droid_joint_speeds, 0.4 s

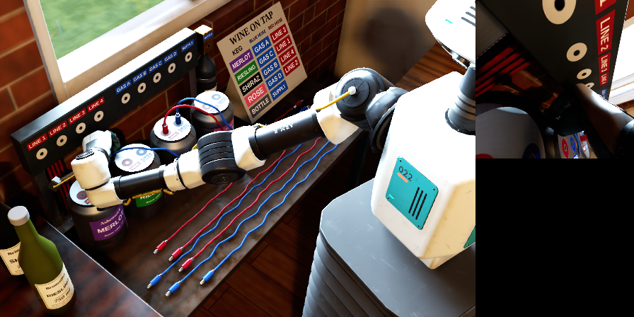R joints 43 32 23 -39 -78 80, 383 -700 189, -41 -28 -87, -9 -93 35, 11, tips 15 33 125, 21 60 126, 4 59 126, -13 54 122, -28 55 109. Torso joints 452. Base. Camera 608 303 1187, -38 -58 -72, -85 53 1

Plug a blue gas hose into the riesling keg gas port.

[-0.03, -0.02, 0.43, 0.03, -0.33, -0.24, 1.00, 0.003, 0.017, -0.008, -0.001, -0.009, -0.004, 0.001, -0.004, -0.001, 0.000, 0.000, 0.000, 0.000, 0.000, 0.000, 0.000, 0.000, 0.000, 0.000]
